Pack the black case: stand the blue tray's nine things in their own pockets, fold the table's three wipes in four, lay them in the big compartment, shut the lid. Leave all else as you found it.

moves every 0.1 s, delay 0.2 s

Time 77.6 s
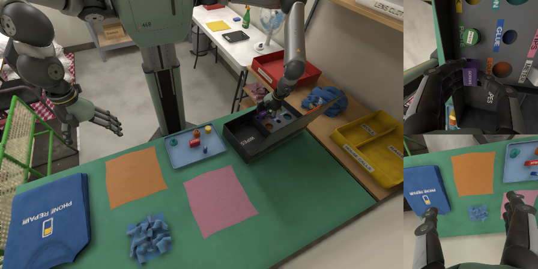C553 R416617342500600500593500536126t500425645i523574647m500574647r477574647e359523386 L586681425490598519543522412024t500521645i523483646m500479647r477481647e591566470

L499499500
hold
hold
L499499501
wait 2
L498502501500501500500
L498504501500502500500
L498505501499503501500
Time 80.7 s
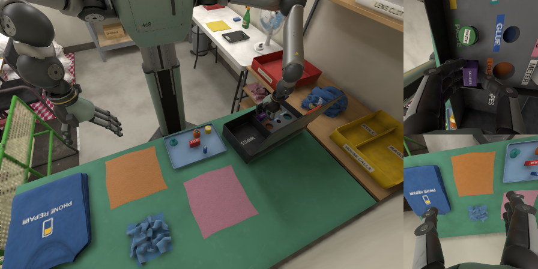C553 R416617342500600500593500536126t500425645i523574647m500574647r477574647e359523386 L586685424490598518540521411024t500521645i523482647m500479647r477481646e591568469

L499502501
L499502500
L499498501t500492497i500501499
hold
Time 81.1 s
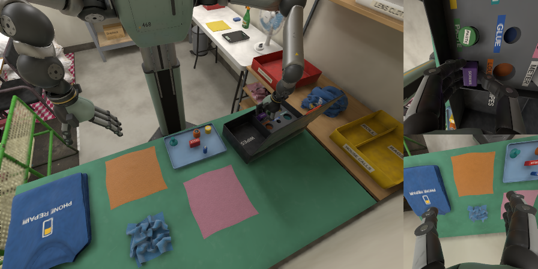C553 R416617342500600500593500536126t500425645i523574647m500574647r477574647e359523386 L586686425489598518541521411024t500521645i523482647m500479647r477481646e590569469

hold
hold
hold
hold
L500499500t500491497i500501500m500509497r500506498
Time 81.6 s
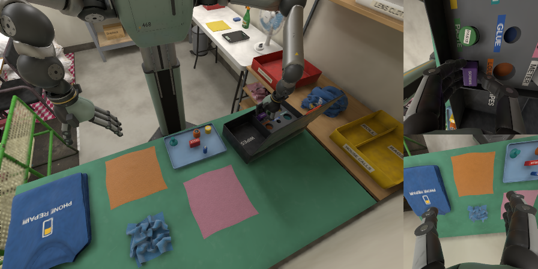C553 R416617342500600500593500536126t500425645i523574647m500574647r477574647e359523386 L586685425489598518541521411024t500521644i523483646m500479647r477481646e590568469

L500499500500499500500
hold
L500499500
hold
L499499500500499500500
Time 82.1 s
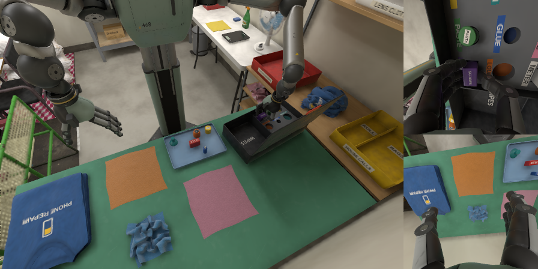C553 R416617342500600500593500536126t500425645i523574647m500574647r477574647e359523386 L586685424489598518542521412023t500521644i523483646m500479646r477481646e590569469

L499500501
L499501501
hold
L500501501
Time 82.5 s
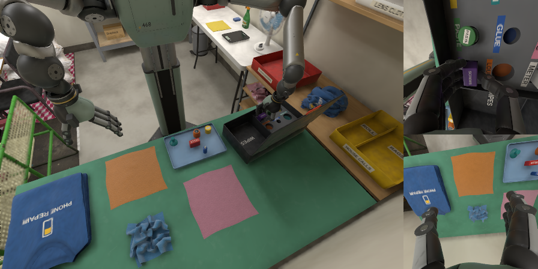C553 R416617342500600500593500536126t500425645i523574647m500574647r477574647e359523386 L586686424489598518542521412023t500521644i523483646m500479646r477481646e590569469

L500501501
L499501500
L499501500
L499501501
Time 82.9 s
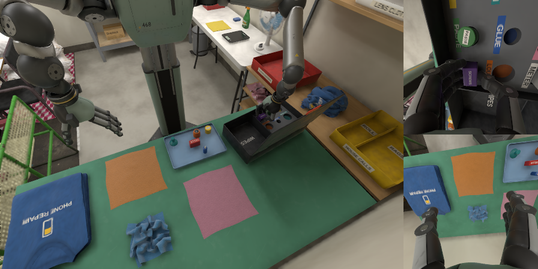C553 R416617342500600500593500536126t500425645i523574647m500574647r477574647e359523386 L586686424489598518542521412023t500521644i523483646m500479646r477481646e590569469

L500501501t500490497m500510497
Lt500489497i500502500
hold
L499499500
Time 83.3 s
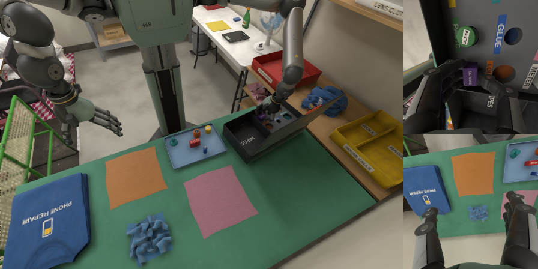C553 R416617342500600500593500536126t500425645i523574647m500574647r477574647e359523386 L586687424489598518542521412023t500520644i523483646m500479646r477481646e590570468

Lt500490497
Lt500495498i500501499m500506498r500503499
Lt500499500i500500499m500501500r500501500
Lt500501500i500499500m500499500r500499500
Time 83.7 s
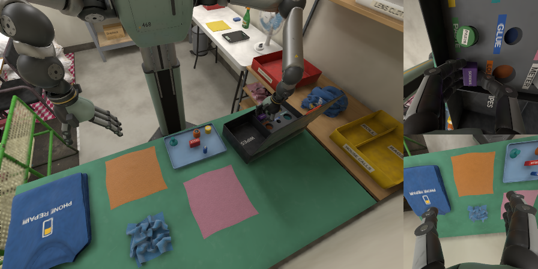C553 R416617342500600500593500536126t500425645i523574647m500574647r477574647e359523386 L586687424489598518542521412023t500520645i523483647m500479646r477481646e590570468

hold
Lt500501500i500498501m500499500r500499500
Lt500501500m500499500r500499500
Lt500504500i500495500m500496500r500496500
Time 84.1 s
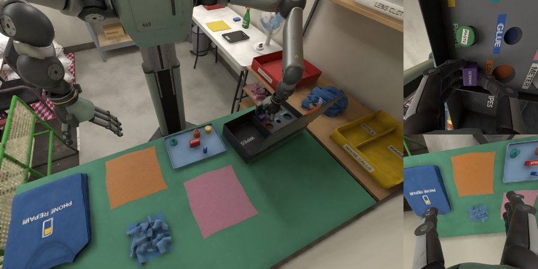C553 R416617342500600500593500536126t500425645i523574647m500574647r477574647e359523386 L586687424489598518542521412027t500522645i523482647m500478647r477479647e590570468

Lt500505500i500495500
Li500497500m500498500r500498500
Lt500504500i500499500m500501500
hold
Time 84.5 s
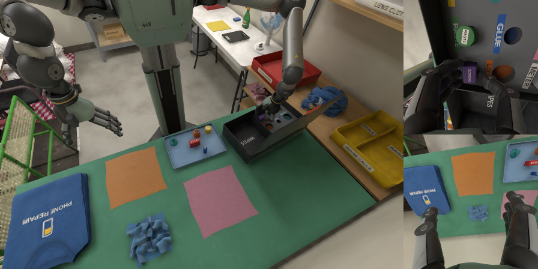C553 R416617342500600500593500536126t500425645i523574647m500574647r477574647e359523386 L586687424489598518542521412032t500524645i523478647m500474647r477476647e590570468

hold
Lt500502500
hold
L500500502
hold
Lt500501500
hold
Lt500500499
L500499501t500501500i500498500m500499500r500498500
L500489501t500506500i500493500m500495500r500495500
L499476501t500509501i500490500m500492500r500491500
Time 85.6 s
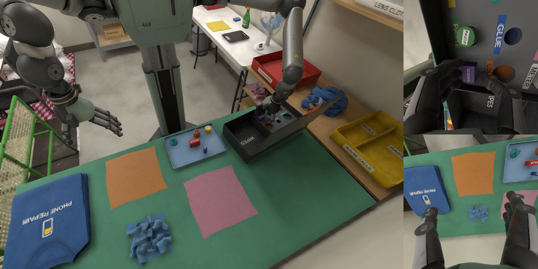C553 R416617342500600500593500536126t500425645i523574647m500574647r477574647e359523386 L586687424489598518542521412034t500527644i523477647m500476647r477476647e590570468

L495466500t500507501
L490462500m500495500
L478470498499498499500
L465483495498496498500
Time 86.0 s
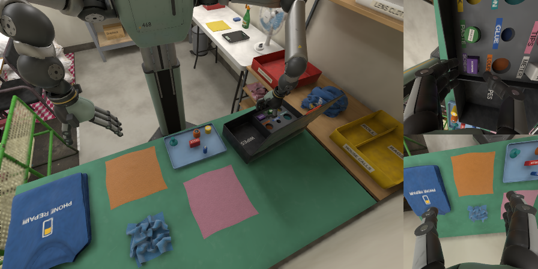C553 R416617342500600500593500536126t500425645i523574647m500574647r477574647e359523386 L585676424489598518542521412047t500534645i523469647m500469647r477468647e591566472

Re504500498 L456493494497495498500e498497492
L451498494497495498500
L448500494497495498500
L448500494497495498500
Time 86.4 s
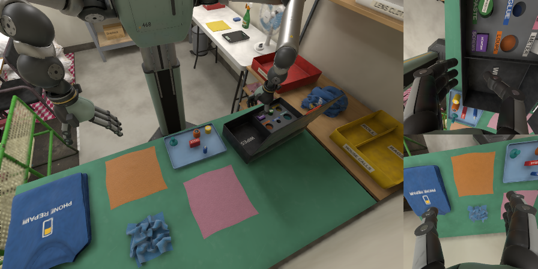C553 R416617342500600500593500536126t500425645i523574647m500574647r477574647e360523386 L570670421491599514548516414049t500534645i523467647m500467647r477467647e592562473

L449500494497495498500
L450500494496495498500e489503472
L449501494496495498500e485503467
L449500493497495498500
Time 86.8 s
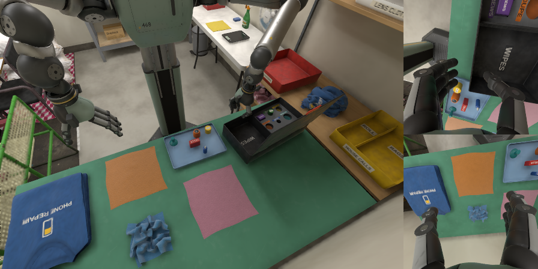C553 R416617342500600500593500536126t500425645i523574647m500574647r477574647e359523386 L547670417494599509555511417050t500534645i523467647m500467647r477467647e589564465

L449500493497495498500
L450500494496495497500
L451503494496495498500
L452506492497496498500e466508461
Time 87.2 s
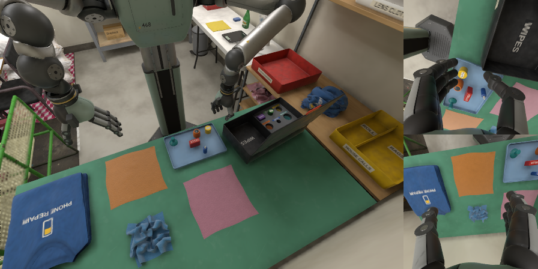C553 R416617342500600500593500536126t500425645i523574647m500574647r477574647e360523386 L525670413498600504562504422050t500534645i523467647m500467647r477467647e582566449

L454513490
L458519489499499500500
L463522490
L471523492
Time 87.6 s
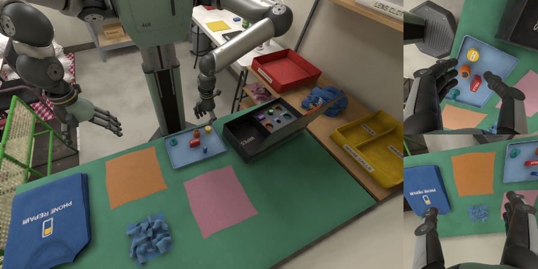C553 R415617342500600500593500536126t500425645i523574647m500574647r477574647e359523386 L504675408500600500566500424050t500534645i523467647m500467647r477467647e567570432

L484521496
L495517499
L500510501
hold
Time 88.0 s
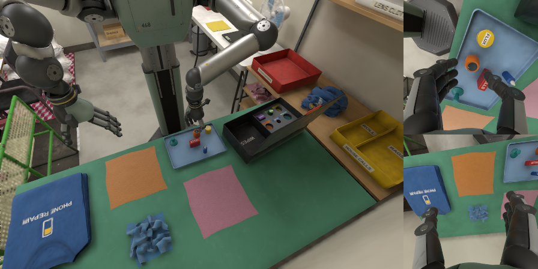C553 R415617342500600500593500536126t500425645i523574647m500574647r477574647e359523386 L494685404500600500566500425050t500534645i523467647m500467647r477467647e555579424

hold
hold
hold
hold
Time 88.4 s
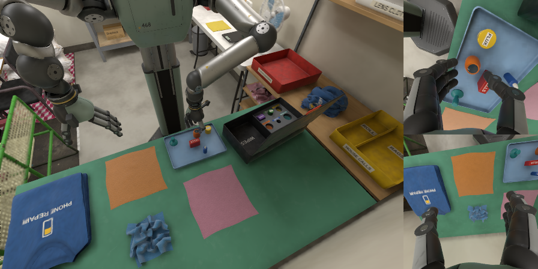C553 R415617342500600500593500536126t500425645i523574647m500574647r477574647e359523386 L494687404500600500566500425050t500534645i523467647m500467647r477467647e555581424

L501499501
L502499501
hold
hold
hold
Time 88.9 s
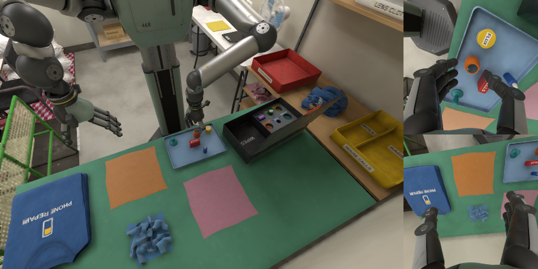C553 R415617342500600500593500536126t500425645i523574647m500574647r477574647e359523386 L494686404500600500566500425050t500534645i523467647m500467647r477467647e555581424

L500500501
L501503501
L502505501
L502505501
L502505501
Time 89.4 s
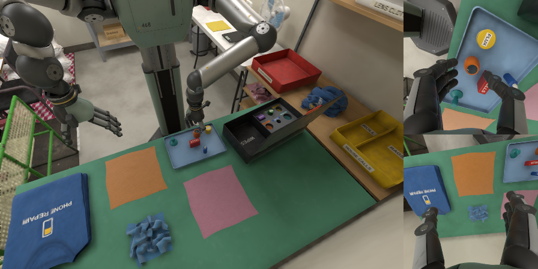C553 R415617342500600500593500536126t500425645i523574647m500574647r477574647e359523386 L494687404500600500566500425050t500534645i523467647m500467647r477467647e555581424

L501505501
L501504501
L501505501
L502505501
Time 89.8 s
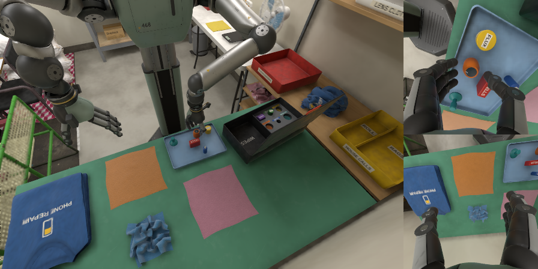C553 R415617342500600500593500536126t500425645i523574647m500574647r477574647e359523386 L495690404500600500566500425050t500534645i523467647m500467647r477467647e555583424

L502505501
L501505501
L500505501
L500504501
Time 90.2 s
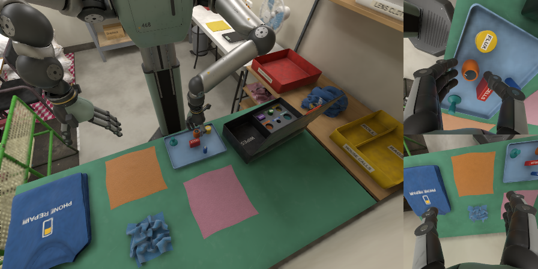C553 R415617342500600500593500536126t500425645i523574647m500574647r477574647e359523386 L495692404500600500566500425050t500534645i523467647m500467647r477467647e555584425

L500504502e496500498
L500504502
L501503501
hold
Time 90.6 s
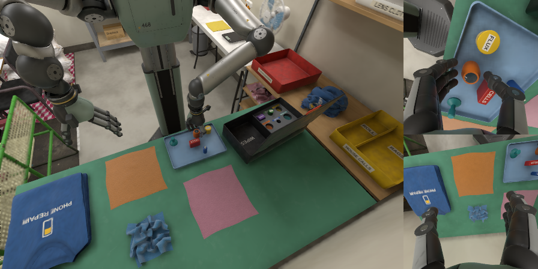C553 R415617342500600500593500536126t500425645i523574647m500574647r477574647e359523386 L495695404500600500566500425050t500534645i523467647m500467647r477467647e554585424

hold
L500499501t500499500i500501500m500501500
Lt500496500i500504500m500504500r500504500
Lt500495500i500506500m500505500r500505500
Lt500494500m500505500r500505500
Lt500494500i500506500m500506500r500505500
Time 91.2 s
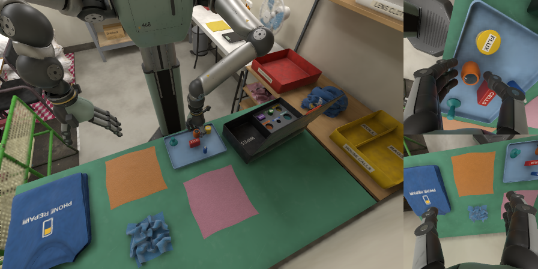C553 R415617342500600500593500536126t500425645i523574647m500574647r477574647e359523386 L495695404500600500566500425048t500534645i523468647m500468647r477468647e554585424

Lt500494500i500505500m500506500r500505500
Lt500499500i500501500m500501500r500501500
Lt500492498i500503499m500504499r500503499
Lt500486496i500506498m500507498r500505499
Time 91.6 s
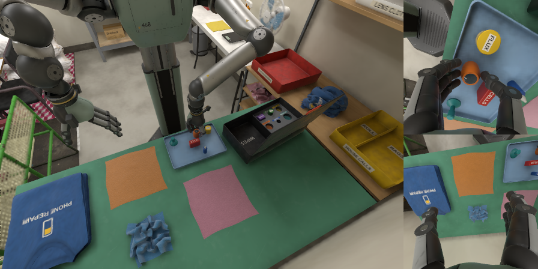C553 R415617342500600500593500536126t500425645i523574647m500574647r477574647e359523386 L495695404500600500566500425037t500528645i523475647m500473647r477474647e554585424

Lt500486495m500508497r500506498
Lt500488496i500506499m500511497r500506499
Lt500492498i500503500m500511498r500503500
Lt500494499i500501500m500511498
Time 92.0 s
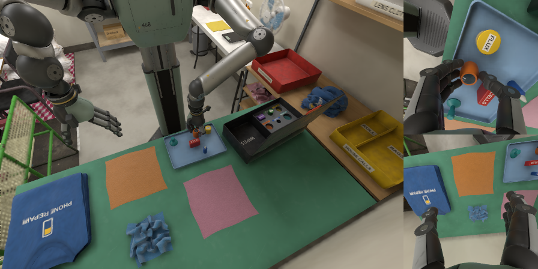C553 R415617342500600500593500536126t500425645i523574647m500574647r477574647e359523386 L495695404500600500566500425035t500524644i523480645m500471647r477478646e554585424

Lt500496499i500499500m500510498r500501500
L501492501t500496499i500498500m500509498r500500499
L501480501t500497500i500497501m500508499r500499500
L502468501t500498500
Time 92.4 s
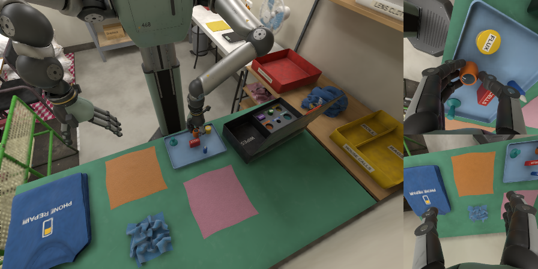C553 R415617342500600500593500536126t500425645i523574647m500574647r477574647e359523386 L495695404500600500566500425035t500524644i523482645m500471647r477479646e554585424

L505459502r500499501
L514458506501503500500
L526463509502508500500t500497499i500499500m500506498r500499500
L536474510502509500500t500498499m500506499
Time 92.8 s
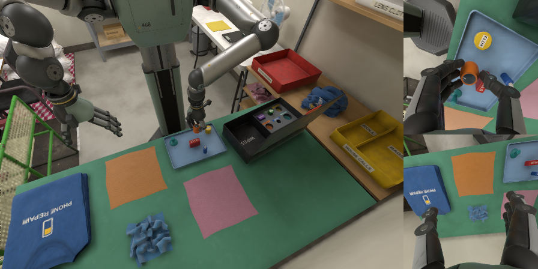C553 R415617342500600500593500536126t500425645i523574647m500574647r477574647e359523386 L496683404500600500566500425036t500525645i523480646m500472647r477478646e557578425

L543483508501508501500i500499500r500499500e532481527
L547491505501507501500m500505499
L549496502501505500500t500496499m500507498
L550499500501504500500t500495499i500501500r500501500
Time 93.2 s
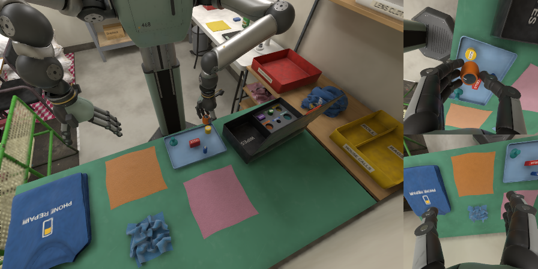C553 R415617342500600501593500536126t500425645i523574647m500574647r477574647e359523386 L510670408499600501556501417036t500526645i523479646m500473647r477477646e570567435

L550500500501504500500t500494499
L551500500501504500500
L551499500500505500500e517493528
L550499500500505500500t500495499e513492524
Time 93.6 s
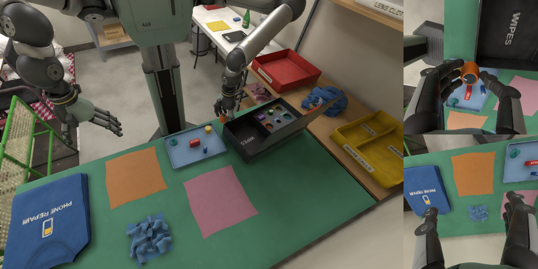C553 R416617342500600500593500536126t500425645i523574647m500574647r477574647e359523386 L532669409499600503550503413035t500526645i523479646m500473647r477477646e582564449

L551499500500504500500t500496499m500506499
L550499500500504500500t500497499i500499500
L550499500501504500500r500499500
L550499500501504500500
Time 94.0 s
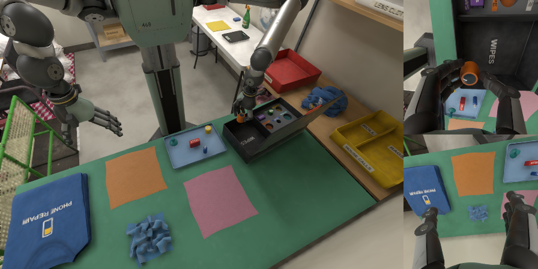C553 R416617342500600500593500536126t500425645i523574647m500574647r477574647e359523386 L555669409498600503544504410035t500526645i523480646m500473647r477478646e588562462

L549499500500505500500t500497499
L549500500500505499500m500507498
L549501500500504499500t500496499
L538509500500503500500t500495499i500501500r500501500e498501495
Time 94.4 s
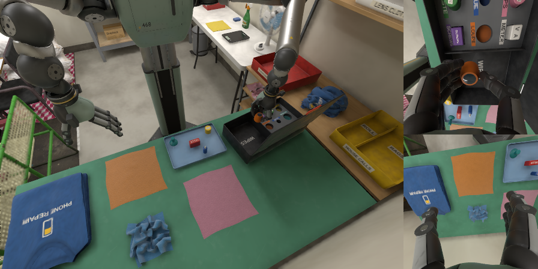C553 R416617342500600500593500536126t500425645i523574647m500574647r477574647e359523386 L577669410498600504538505407036t500526645i523479646m500473647r477477646e591562469

L521520500500502500500m500507499
L509523500t500494499
L502520501
L499512501t500495499
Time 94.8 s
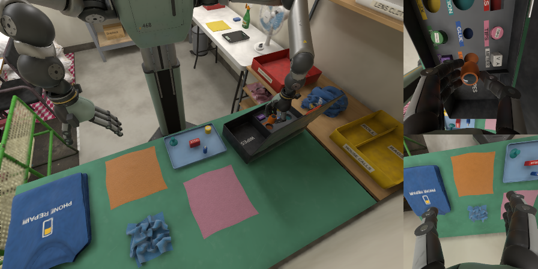C553 R416617342500600500593500536126t500425645i523574647m500574647r477574647e359523386 L594674410498600505533505406035t500526645i523479646m500473647r477477646e590563469

L498504501t500496499m500507499
Lt500497499i500499500m500506499
Lt500498499r500499500
L500499501
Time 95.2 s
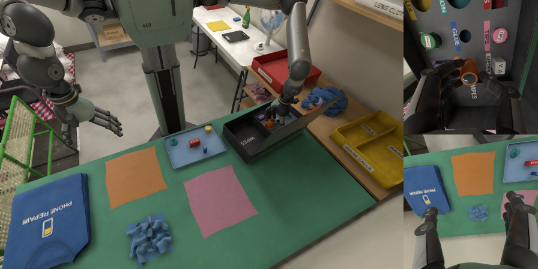C553 R416617342500600500593500536126t500425645i523574647m500574647r477574647e359523386 L594681410498600505533505406035t500525645i523480646m500472647r477478646e590566467

Li500499500
Lt500497499m500507498
L499501502t500495499i500501500r500501500
L499503502499500500500t500494499m500507498
